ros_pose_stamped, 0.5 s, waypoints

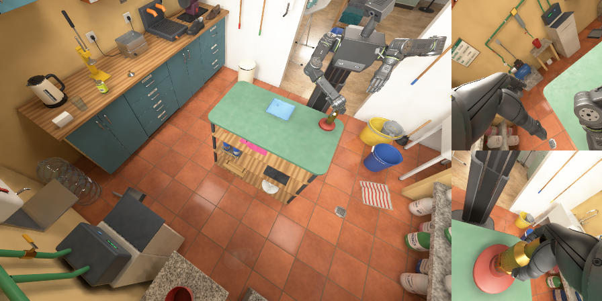R 476 6 998, -1 1 -100, -76 65 1, 55, tips 13 5 105, 17 73 105, 3 73 106, -11 73 102, -23 75 92. L 591 34 1349, 0 0 -100, -99 17 0, 81, tips 13 10 103, 18 -89 104, 3 -90 105, -11 -90 102, -24 -88 86. Base. Camera 1669 -403 2045, -49 -19 -85, -36 93 0
right_pose: {position: {x: 0.4760, y: 0.0056, z: 0.9984}, orientation: {x: 0.418, y: -0.908, z: -0.006, w: 0.000}}
right_gripper: {position: 0.0553}
right_thumb: {thumb_x: 0.0125, thumb_y: 0.0053, thumb_z: 0.1046}
right_index: {index_x: 0.0174, index_y: 0.0730, index_z: 0.1055}
right_middle: {middle_x: 0.0028, middle_y: 0.0735, middle_z: 0.1058}
right_ring: {ring_x: -0.0109, ring_y: 0.0731, ring_z: 0.1020}
right_little: {little_x: -0.0231, little_y: 0.0751, little_z: 0.0917}
left_pose: {position: {x: 0.5906, y: 0.0342, z: 1.3490}, orientation: {x: 0.644, y: -0.765, z: -0.001, w: 0.001}}
left_gripper: {position: 0.0806}
left_thumb: {thumb_x: 0.0127, thumb_y: 0.0103, thumb_z: 0.1033}
left_index: {index_x: 0.0177, index_y: -0.0890, index_z: 0.1043}
left_middle: {middle_x: 0.0033, middle_y: -0.0895, middle_z: 0.1053}
left_ring: {ring_x: -0.0105, ring_y: -0.0901, ring_z: 0.1021}
left_little: {little_x: -0.0237, little_y: -0.0879, little_z: 0.0857}
base: {forward: 0.0000, left: 0.0000, turn_left: 0.000}

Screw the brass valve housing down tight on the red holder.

right_pose: {position: {x: 0.4767, y: 0.0049, z: 0.9978}, orientation: {x: 0.420, y: -0.907, z: -0.002, w: 0.000}}
right_gripper: {position: 0.0464}
right_thumb: {thumb_x: 0.0125, thumb_y: 0.0103, thumb_z: 0.1046}
right_index: {index_x: 0.0174, index_y: 0.0690, index_z: 0.1055}
right_middle: {middle_x: 0.0038, middle_y: 0.0685, middle_z: 0.1058}
right_ring: {ring_x: -0.0109, ring_y: 0.0681, ring_z: 0.1020}
right_little: {little_x: -0.0231, little_y: 0.0711, little_z: 0.0917}
left_pose: {position: {x: 0.5898, y: 0.0329, z: 1.3491}, orientation: {x: 0.643, y: -0.766, z: -0.003, w: 0.000}}
base: {forward: -0.0001, left: 0.0002, turn_left: 0.000}
